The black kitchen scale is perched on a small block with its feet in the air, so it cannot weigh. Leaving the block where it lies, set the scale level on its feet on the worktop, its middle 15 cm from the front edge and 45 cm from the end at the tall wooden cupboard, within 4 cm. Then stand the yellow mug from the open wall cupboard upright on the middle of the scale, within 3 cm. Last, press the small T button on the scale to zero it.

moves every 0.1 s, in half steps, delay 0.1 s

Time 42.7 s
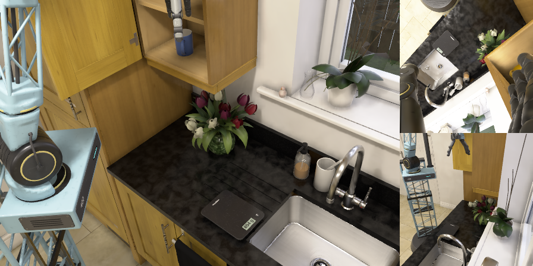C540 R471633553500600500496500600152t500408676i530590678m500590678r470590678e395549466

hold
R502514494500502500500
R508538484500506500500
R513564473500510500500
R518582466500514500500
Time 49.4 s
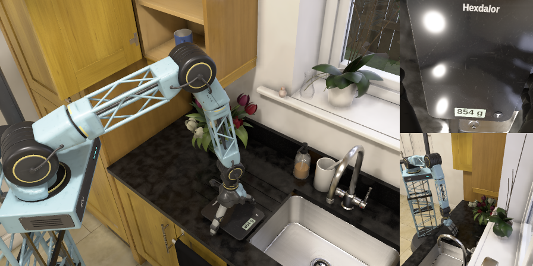C540 R505824503498600498568503573152t500391665i530608667m500608667r470608667e481641495

Rt500512508
Rt500512506m500505496
Rt500512504i500502498
Rt500505502i500497502m500498502r500498502
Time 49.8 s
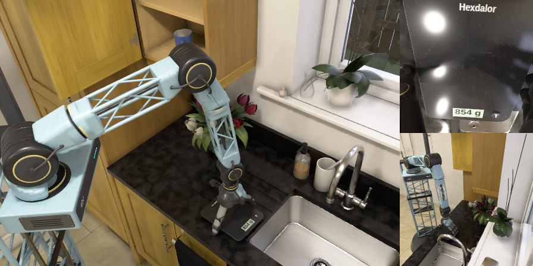C540 R505824503498600498568503573152t500404674i530608667m500608667r470608667e481642495

Rt500508503i500492504m500492504r500492504
Rt500489495i500497503m500496503r500496503
Ri500496503m500495503r500495503
Rt500498500i500501500m500499501r500500501
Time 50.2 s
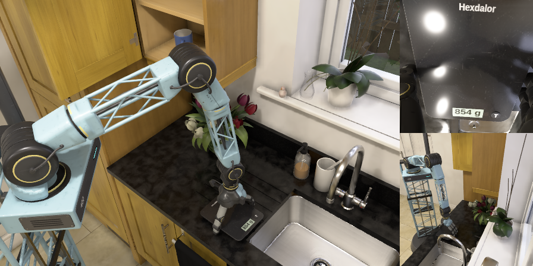C540 R505824503498600498568503573152t500407675i530604669m500604669r470604669e481641495

Rt500516506i500493502m500493503r500493503
Rt500530510i500488505m500487505r500487505
Rt500529509i500487506m500486506r500486506
Rt500526507i500487506m500486506r500486506
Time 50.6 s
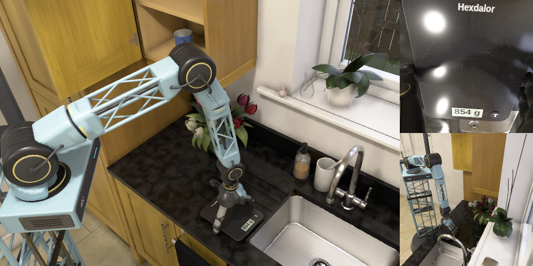C540 R505824503498600498568503573152t500411677i530601671m500601671r470601671e481641495

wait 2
R498488499
R497472503
R487458513
R470452526
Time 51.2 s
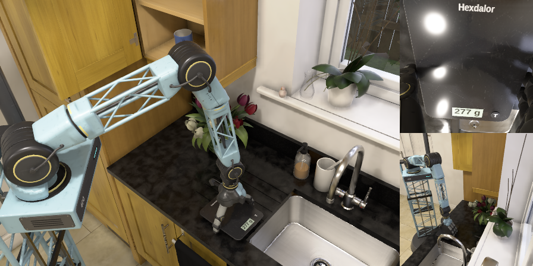C540 R505822503498600498568503573152t500411677i530601671m500601671r470601671e480639495

R449468544
R434488558
R424500567500500500500
R422500568
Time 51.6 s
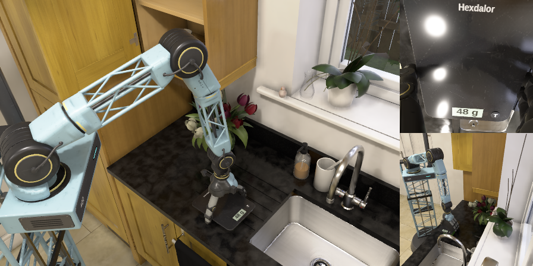C540 R496816511498600498568503573152t500411677i530601671m500601671r470601671e474633502

R422500568
R421500566
R424500567
R426500563
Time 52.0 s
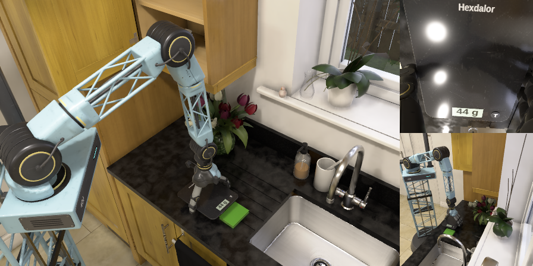C540 R479816525498600498568503573152t500411677i530601671m500601671r470601671e464632517

R432502557
R443508548
R464522532
R482534515
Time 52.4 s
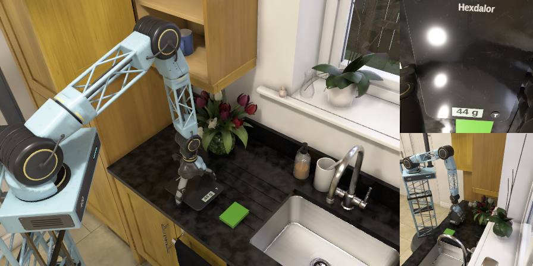C540 R465818538498600498568503573152t500411677i530601671m500601671r470601671e453633529

R494534504
R500526500t500524507m500485507r500485507
R502518501
R499514497
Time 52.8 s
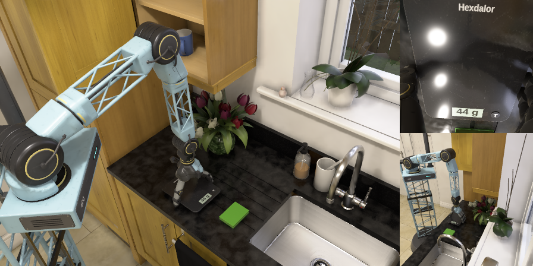C540 R463825540498600498568503573152t500411677i530601671m500601671r470601671e453640532

R499506497
Rt500526507m500487505r500487505
hold
hold
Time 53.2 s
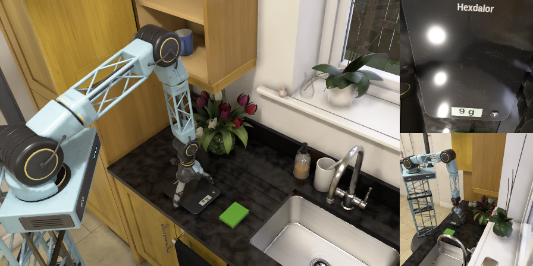C540 R463826540498600498568503573152t500410676i530600671m500600672r470600672e453642532

R500496500
hold
R500498500
hold
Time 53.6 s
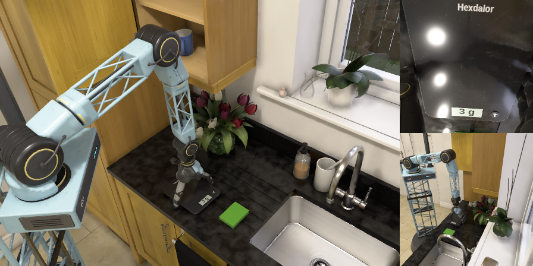C540 R463826540498600498568503573152t500410676i530600671m500600671r470600671e453641532

R500500500t500522506i500490504m500489505r500489505
Rt500509503i500496502m500495502r500496502
Rt500499500i500501500m500501500r500501500
hold
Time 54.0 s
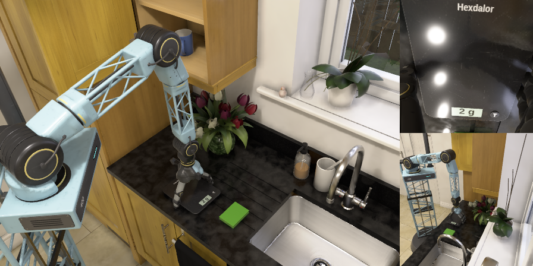C540 R463827540498600498568503573152t500410676i530600671m500600671r470600671e453642532

Ri500501499m500501499r500501499
Rt500501500m500501499
Rt500499499i500502498m500502498r500502498
Rt500491494i500507494m500507494r500507494
Rt500480486i500512492m500512492r500512492
Rt500480486i500511493r500511493
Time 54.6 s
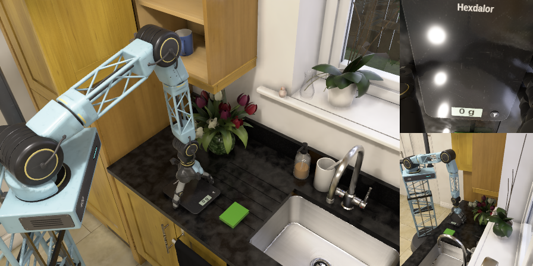C540 R463827540498600498568503573152t500406674i530604668m500604668r470604669e453642532

Rt500486491i500507497r500506497
Rt500494496i500502499m500502499
Rt500498499m500500501r500499501
Ri500498501m500499501r500497501
